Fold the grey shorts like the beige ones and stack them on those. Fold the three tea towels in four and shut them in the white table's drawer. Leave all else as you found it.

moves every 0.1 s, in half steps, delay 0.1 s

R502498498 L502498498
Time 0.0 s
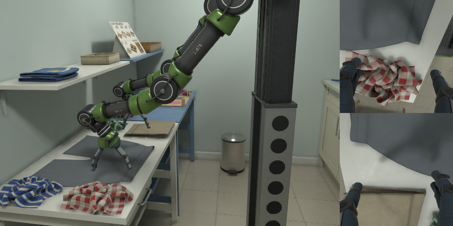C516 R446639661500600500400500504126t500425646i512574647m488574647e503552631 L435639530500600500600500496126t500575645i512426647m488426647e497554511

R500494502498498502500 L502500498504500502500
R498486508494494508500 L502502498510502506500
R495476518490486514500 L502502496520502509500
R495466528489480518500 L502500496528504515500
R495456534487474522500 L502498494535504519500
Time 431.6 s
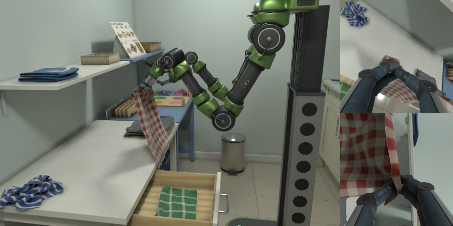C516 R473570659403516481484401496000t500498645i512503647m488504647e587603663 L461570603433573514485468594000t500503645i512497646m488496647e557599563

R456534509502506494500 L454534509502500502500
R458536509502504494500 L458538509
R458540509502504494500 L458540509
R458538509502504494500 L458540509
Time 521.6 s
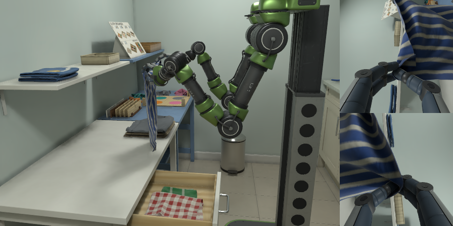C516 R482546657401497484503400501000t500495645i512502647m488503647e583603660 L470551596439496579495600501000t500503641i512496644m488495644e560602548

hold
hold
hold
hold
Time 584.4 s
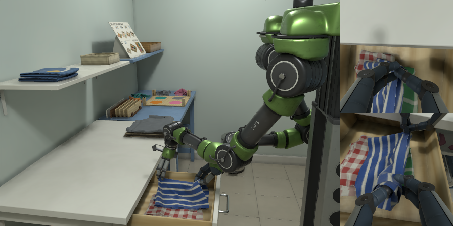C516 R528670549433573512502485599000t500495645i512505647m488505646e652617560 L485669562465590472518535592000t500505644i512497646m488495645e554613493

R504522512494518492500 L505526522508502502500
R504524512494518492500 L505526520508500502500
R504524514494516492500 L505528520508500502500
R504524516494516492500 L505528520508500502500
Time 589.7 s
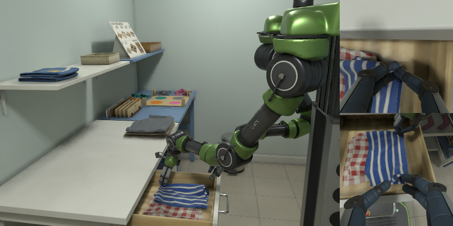C516 R543660547442579519520491598020t500481645i512518646m488518646e663609573 L487681570463591482518526595000t500504644i512497646m488495645e555612494

hold
L502494504510500500500
L504490510520500497500
L504488512528500493500
L504488514530500491500
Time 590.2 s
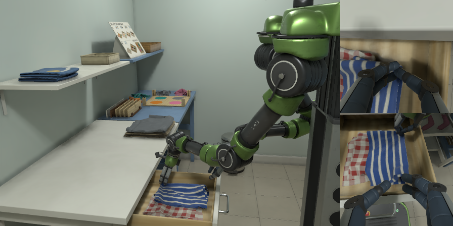C516 R543660547442579519520491598020t500481645i512518646m488518646e663609573 L487680571464593488518520596000t500504643i512497646m488495645e556614492

L502492510530500489500
L502494510528500489500
hold
L502498502510500496500
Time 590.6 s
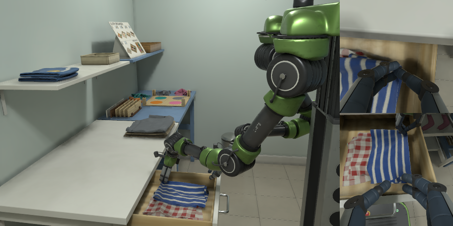C516 R543660547442579519520491598020t500481645i512518646m488518646e663609573 L488679574470595503519503598000t500504643i512497646m488495645e556616488

L500496498t500486492i500512494m500511495
L500496494t500498498i500501498m500501499
L500496492t500512501i500489500m500490501
L500496490t500509502i500492500m500494501
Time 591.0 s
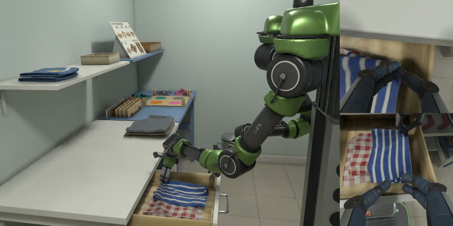C516 R543660547442579519520491598020t500481645i512518646m488518646e663609573 L488679574471596506519500598000t500505643i512495646m488494645e556616487

L500494490t500516502i500485501m500486501
L502492490t500507502i500493501m500494501
L502488492t500507501i500493501m500493501
L504486492i500497500
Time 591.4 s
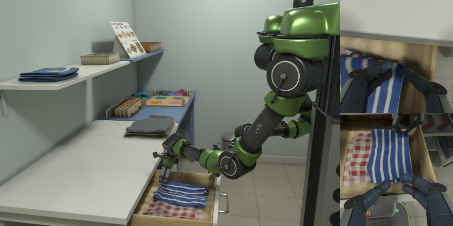C516 R543660547442579519520491598020t500481645i512518646m488518646e663609573 L488678572471596506519500598019t500519646i512483646m488483647e556617486

L504480492m500497500
L506470490
L506458488
L508446484
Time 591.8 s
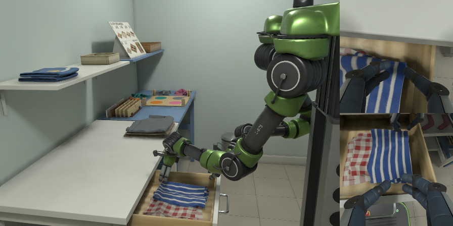C516 R543660547442579519520491598020t500481645i512518646m488518646e663609573 L488674571471596506519500598024t500521646i512480646m488480647e557618485

L507436478
L509428470
L507422462
L505420456
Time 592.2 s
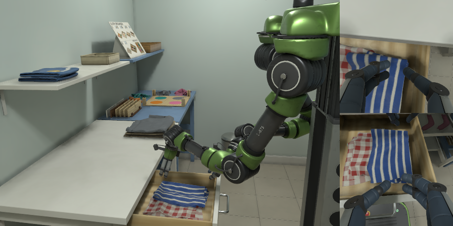C516 R543660547442579519520491598020t500481645i512518646m488518646e663609573 L489664567471596506519500598024t500521646i512480646m488480647e559619482

L503426454
L501436456
L501456470
hold
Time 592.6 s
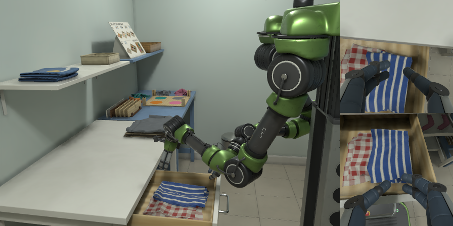C516 R543660547442579519520491598020t500481645i512518646m488518646e663609573 L490652560471596506519500598024t500521646i512480646m488480647e560621479

hold
hold
hold
R506498496504494500500t500496500i500504500m500504500 L500494490t500503500i500497500m500497500
R510498494510488500500 L497488480
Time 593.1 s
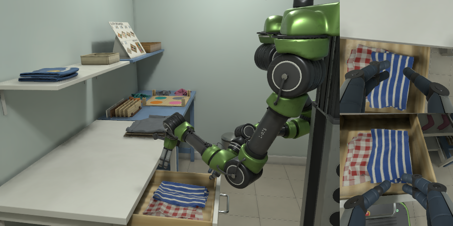C516 R543660547442579519520491598020t500481645i512518646m488518646e663609573 L490650559471596506519500598024t500522646i512480646m488480647e560621479

R518498489516480500500 L493478466
R522496487522476499500 L493472456
R526496485526472499500 L491468450
R526496483526470499500 L490468448
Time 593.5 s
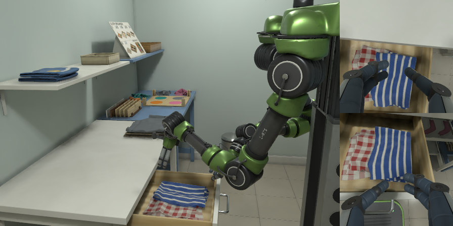C516 R545659546440577520509482598028t500477645i512522646m488522646e662608579 L488647554471596506519500598030t500524646i512477647m488477647e560621476

R528498483526468499500 L490468448
R528498485526468499500 L490468448
R528498485528470499500 L490466448
R526498485528470499500t500497500i500503500m500503500 L490466446t500503500i500497500m500497500
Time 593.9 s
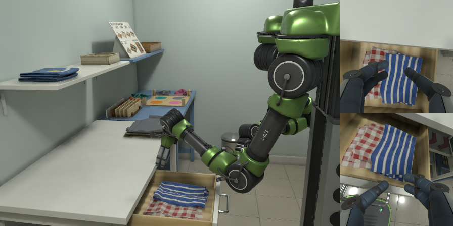C516 R550659543436575520491467594028t500477645i512522646m488522646e660606589 L487641545471596506519500598030t500524646i512477647m488477647e560622473

R526500483528470497500 L490472444500502504500
R525506481526470497500 L488478442498504506500i500497500
R527510479526470497500 L488480438498504508500
R527512479526468499500 L488482438498506508500
